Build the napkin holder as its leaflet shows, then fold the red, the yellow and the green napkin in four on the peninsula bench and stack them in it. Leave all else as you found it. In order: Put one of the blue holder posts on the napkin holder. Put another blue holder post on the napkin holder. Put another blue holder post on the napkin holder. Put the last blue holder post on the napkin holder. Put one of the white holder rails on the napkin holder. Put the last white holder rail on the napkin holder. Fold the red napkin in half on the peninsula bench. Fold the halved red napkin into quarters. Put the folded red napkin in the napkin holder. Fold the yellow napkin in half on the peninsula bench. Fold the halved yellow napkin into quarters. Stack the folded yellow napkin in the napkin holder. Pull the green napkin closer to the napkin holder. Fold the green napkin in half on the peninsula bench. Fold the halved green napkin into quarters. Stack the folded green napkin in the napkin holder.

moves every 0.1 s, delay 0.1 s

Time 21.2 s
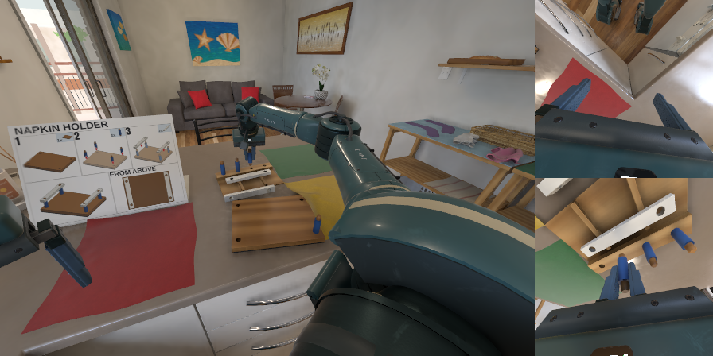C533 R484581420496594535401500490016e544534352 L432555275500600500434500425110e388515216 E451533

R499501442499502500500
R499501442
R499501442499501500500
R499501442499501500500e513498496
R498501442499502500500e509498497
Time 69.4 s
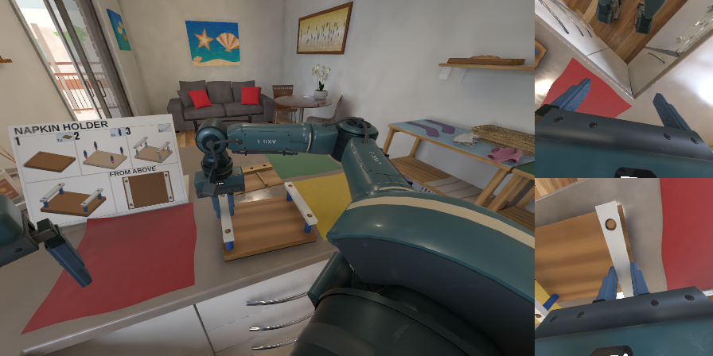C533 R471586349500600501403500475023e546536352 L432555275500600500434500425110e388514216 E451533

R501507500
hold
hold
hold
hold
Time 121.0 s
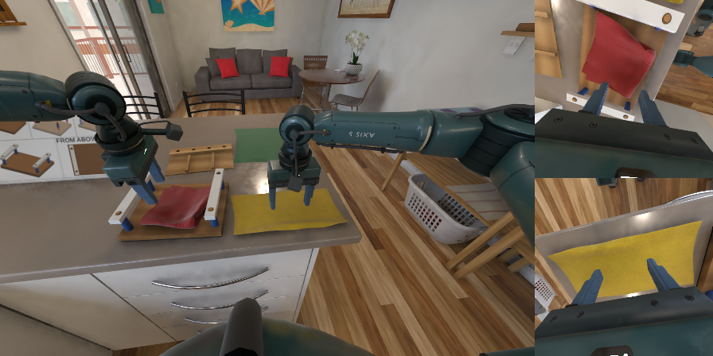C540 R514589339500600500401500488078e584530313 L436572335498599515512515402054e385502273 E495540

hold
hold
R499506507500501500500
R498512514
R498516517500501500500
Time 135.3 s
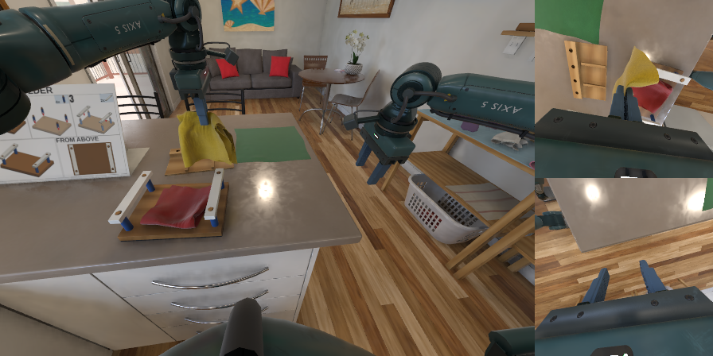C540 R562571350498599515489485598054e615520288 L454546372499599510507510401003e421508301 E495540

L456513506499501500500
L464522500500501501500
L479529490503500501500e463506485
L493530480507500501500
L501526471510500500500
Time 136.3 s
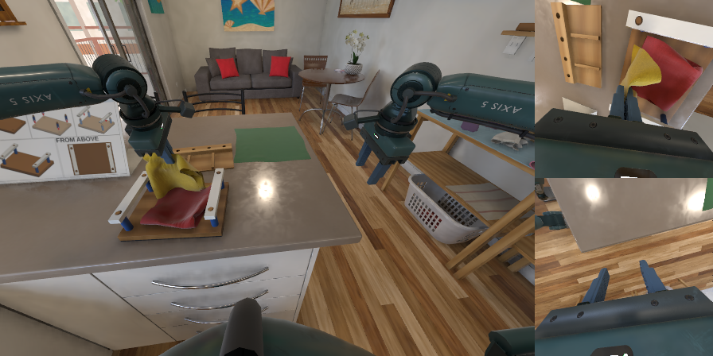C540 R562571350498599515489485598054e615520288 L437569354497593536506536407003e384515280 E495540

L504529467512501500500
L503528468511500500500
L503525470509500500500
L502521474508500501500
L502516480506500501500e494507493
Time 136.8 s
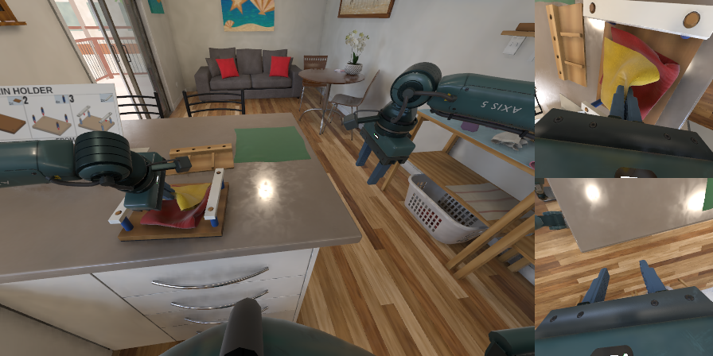C540 R562571350498599515489485598054e615520288 L439583338497584554505554416003e376523271 E495540

L501512484503500500500
L501506491
L500503497
hold
hold
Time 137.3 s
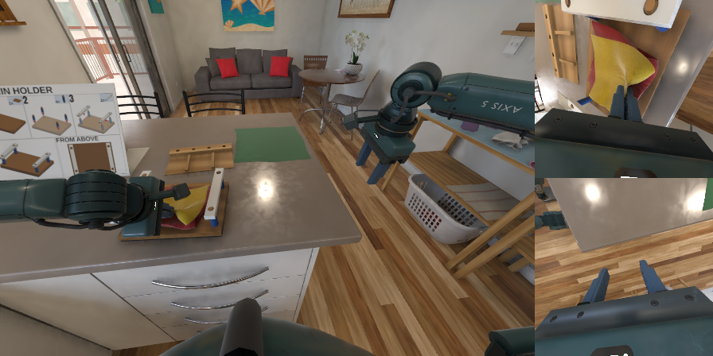C540 R562571350498599515489485598054e615520288 L439587332497582557505558418003e375524270 E495540

L500500500501500500519
hold
hold
hold
hold
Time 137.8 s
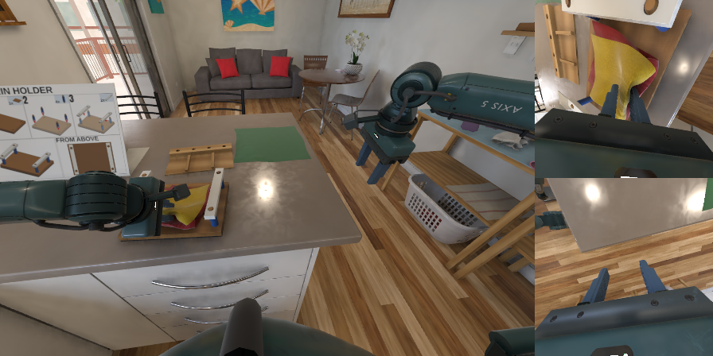C540 R562571350498599515489485598054e615520288 L439587332497581558505558419022e375524270 E495540

L500495494
L501489487
L501481486495500500500
L500475489489500500500
L499473495484500500500
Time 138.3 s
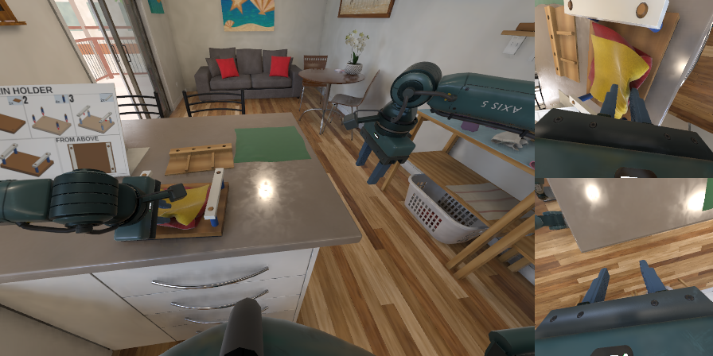C540 R562571350498599515489485598054e615520288 L439582328497584554505554416022e374521267 E495540

L500474500481500499500
L500479502483500499500
L501486502488500499500
L501493501494500499500
L500498500
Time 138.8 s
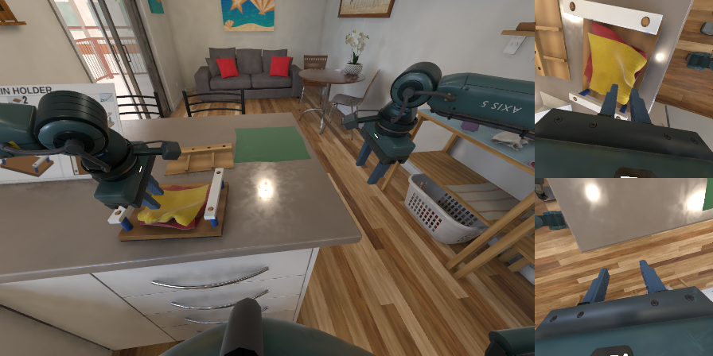C540 R562571350498599515489485598054e615520288 L439571327498595530506530405022e377515270 E495540

hold
hold
R492503509502494498540 L503500505498500500516
R483507519503487496540 L506500510497500500500e509493511
R474511529505481493540 L507500513496500500500
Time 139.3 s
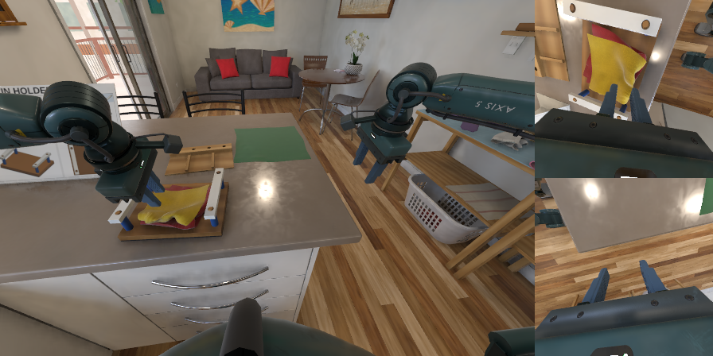C540 R559572354500599517479483596054e612520291 L440571329498596527506528404033e379514272 E495540

R469512535507477492540 L506500513496499500500
R466512537507475491540 L508500515496499500500
R465512538507475491536 L510500518495500499500
R465513538508475491500 L511499520494500499500
R465513538508475491500 L511499521494499500500
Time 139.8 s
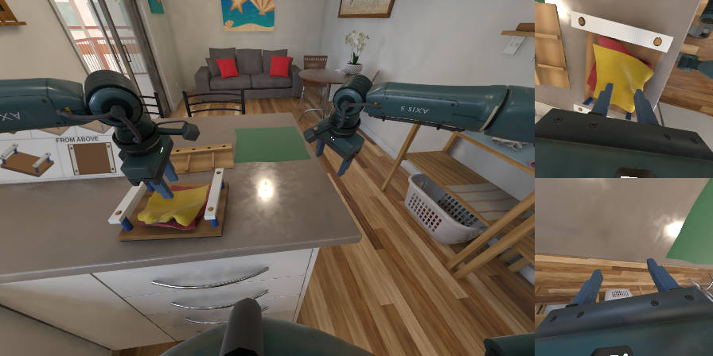C540 R542579373506595530438480576087e594521306 L445570338499598518507519402038e387512281 E495540

R465513538508475491500 L511499521495499500500
R465513538508475492500e461505518 L511499521495499499500
R465513538508475492500e462508515 L511499520494499499500
R465511538508475491500 L511499520494499500500
R464512538508474491500 L511500519495500500500
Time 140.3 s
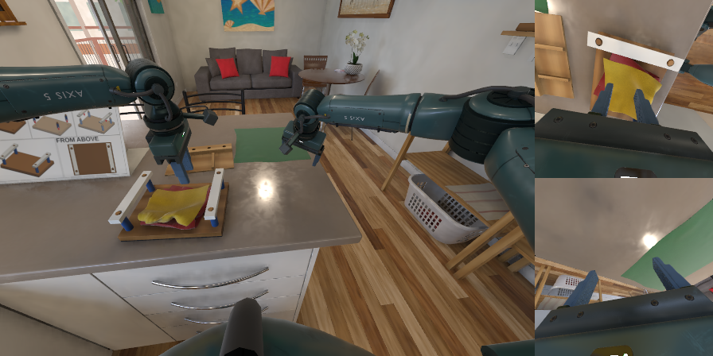C540 R524586393504589545409485538096e574526316 L451570349499600508509508401038e398512292 E495540

R464512538508475491500 L510500517495500500500
R464512537508475491500 L507499513496500500500
R466511535507477492500 L505499510498499500500
R474508528506482494500 L504499508498499499500
R483505519504488496500 L504500508
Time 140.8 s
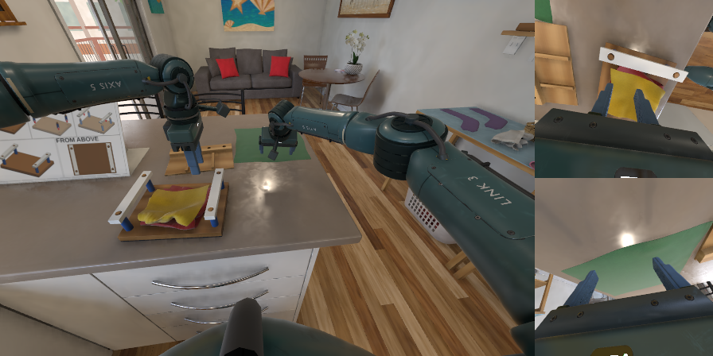C540 R507591411496584555400498496096e549536318 L455570355500600501510501400038e407514297 E495540

R492502510503494498500 L503500505499500500500
hold
hold
R500499501500500500500
R500500501
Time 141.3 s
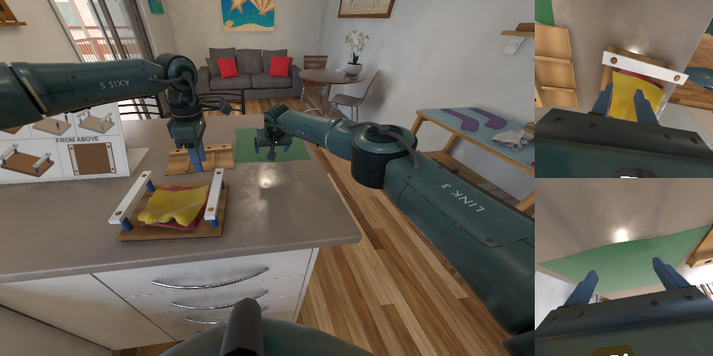C540 R505592414495582556400500491096e544538318 L456570357500600500509500400038e408514298 E495540

hold
hold
hold
R500506499
R500513499
R500516500
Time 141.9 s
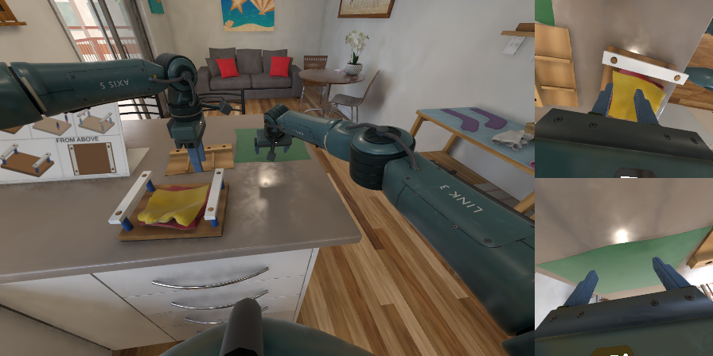C540 R505594413495582556400500491096e544540318 L456570357500600500509500400038e408514298 E495540

R500515500
R500513500
R501512500
R500508500
hold
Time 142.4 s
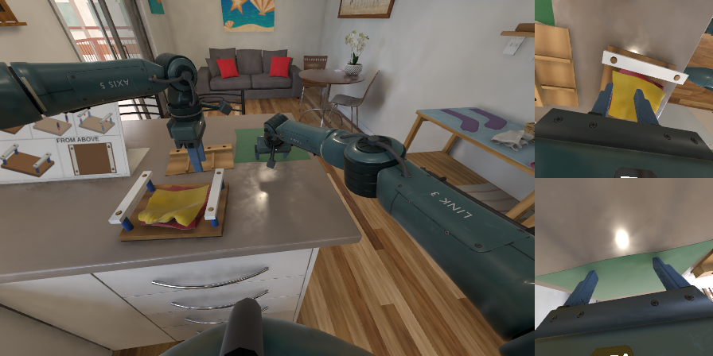C539 R505599414495582557400500491096e542543318 L456569357500600500509500400038e408514299 E495540

hold
R502507489
R503507477
R506507465
R506507457
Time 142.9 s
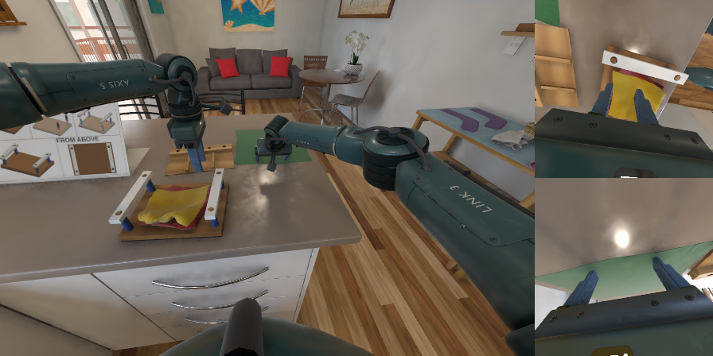C539 R505599406495581558400500491096e555538319 L456570357500600500509500400038e408514298 E495540

R507507454
R507507454
R507506454
R507506454
R507506455
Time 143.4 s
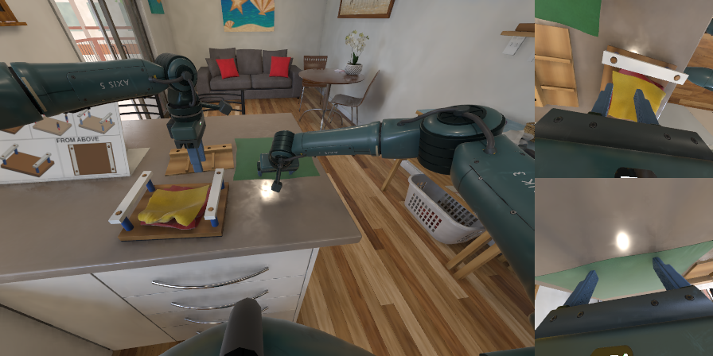C539 R508599384495581558400500491096e572530317 L456570357500600500509500400038e408514298 E495540

R507505455
R507505455
R507505455498500500500e514494495
R507504455
R507504455
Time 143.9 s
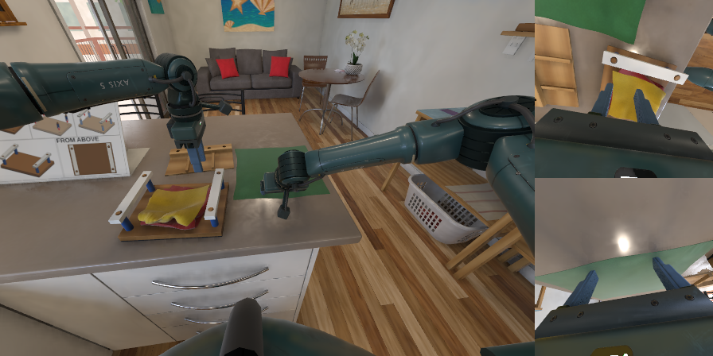C540 R511600361495582558400500491096e581526314 L456570357500600500509500400038e408514298 E495540

R507504455
R507503455
R506503456
R506503458
R505503466
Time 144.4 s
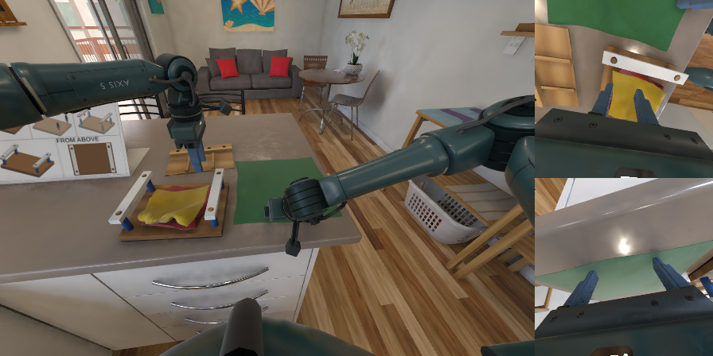C540 R514600339495582557400500491096e585526312 L456570357500600500509500400038e408514298 E495540

R504503476
R502503488
hold
R501502498
hold
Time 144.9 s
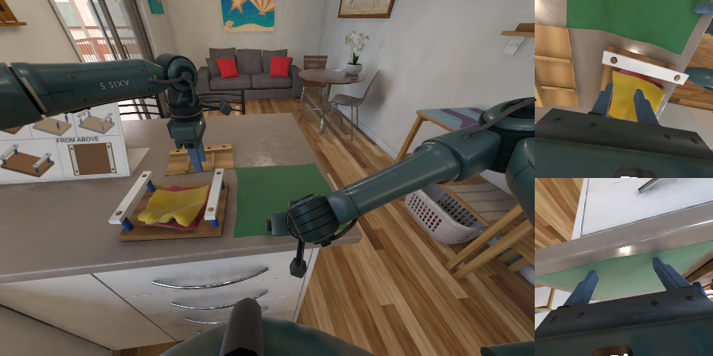C540 R514600332495582557400500491096e585526312 L456570357500600500510500400038e408514298 E495540

hold
R501491499499500500490e501490498 L505501501
R502480500499501500490 L511502502
R505476506498507502460 L514502502
R510481512495514504460 L514501503
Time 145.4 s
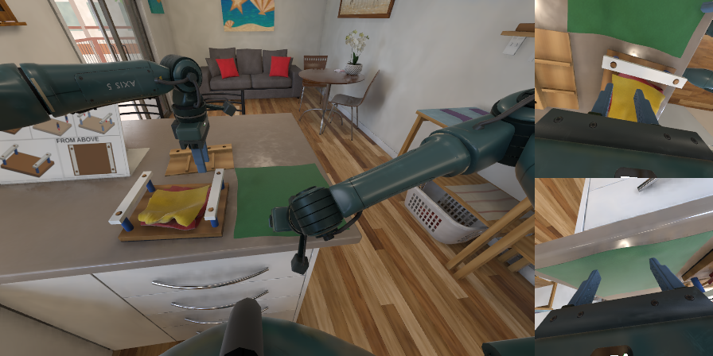C540 R515594333496583556400499495084e587522310 L459570357500600500510500400038e411515300 E495540

R515489518493520505460 L518502503
R518497520492524506462 L522503504
R519501521491526507500 L525504504
R520502521491526507500 L525504504
R519501521491526507500 L522508503
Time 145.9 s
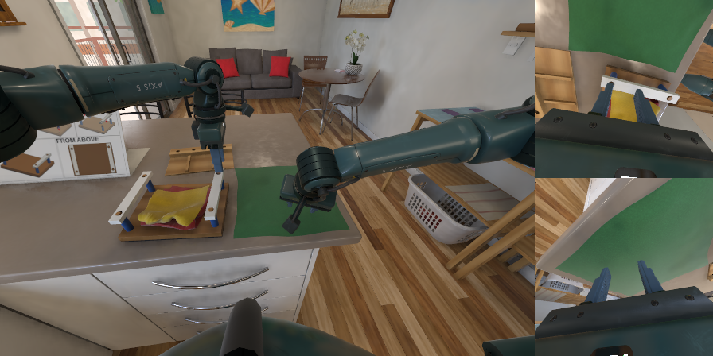C540 R525591343507591542408490537039e592523308 L471572359500600500510500400038e420516303 E495540

R519501521491526507500 L519512503
R518501521492526507500 L517515503
R518501521492526507500 L516516503
R518501521491526507500 L511519502
R518501521491526507500 L504521501
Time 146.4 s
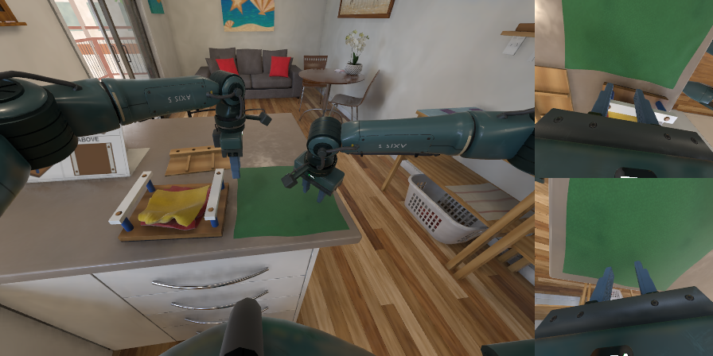C540 R535592354509597522437488577037e595526307 L479580360500600500510500400038e427520306 E495540

R517501521491526507500e498501501 L501523500
R516501520492526507500e497502502 L500522500e500508501
R516500520492525506500 L500518500
R515500519492523506500 L500511500
R511501514494518505500 L500509499
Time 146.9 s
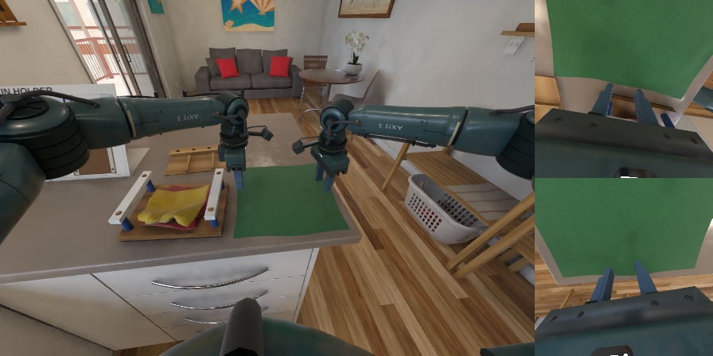C540 R543592364503600503480497598037e593528308 L479589360500600500510500400038e428524307 E495540

R506500509497512503500 L500508500
R503500504 L500505500
R501500502499501500500
R501500500500500500500
R500500500
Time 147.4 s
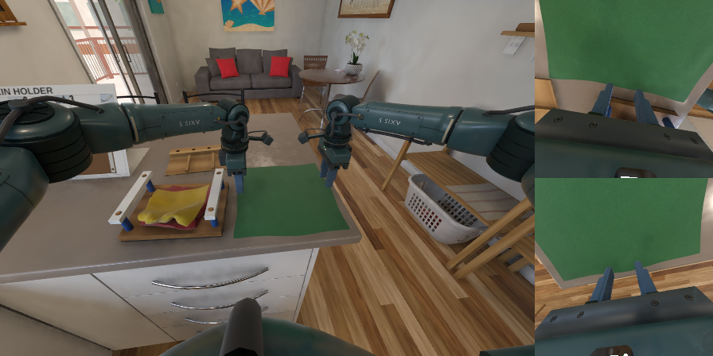C540 R545592366500600500491500600037e592529309 L480592360500600500510500400038e428525307 E495540

hold
hold
R505508500 L500508500
R509516500 L501516499
R508520500 L502520499
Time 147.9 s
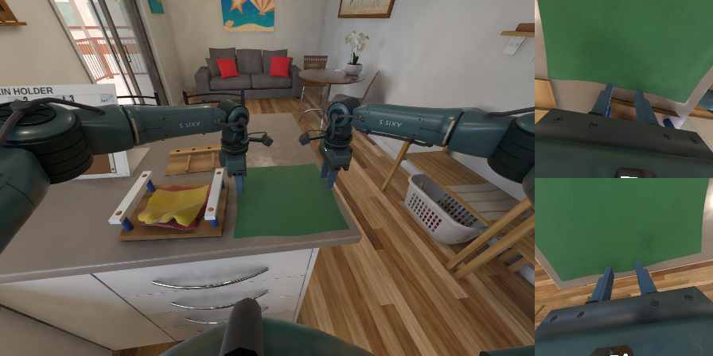C540 R547595367500600500491500600037e593530308 L480595360500600500510500400038e428527307 E495540

R504518501 L502518500
R502516500 L500515500
R500513500 L500512500
R500508500 L500508500
hold
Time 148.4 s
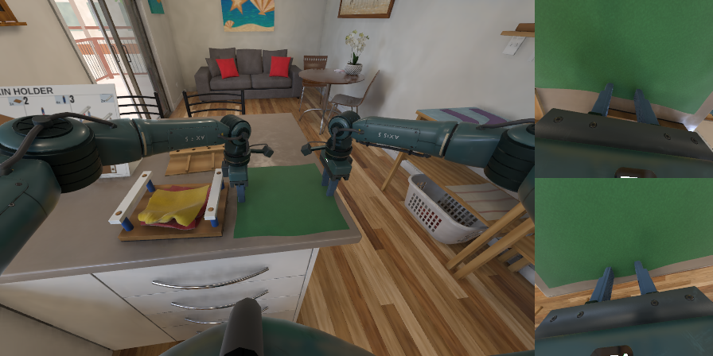C539 R548601367500600501491499600037e594534309 L480601361500600500510500400038e429531308 E495540

hold
R500504500500500500490 L500504500500500500490
R500503500500500500490 L500503500500500500490
R500504500500500500490 L500504500500500500490
R500504500500500500490 L500504500500500500490
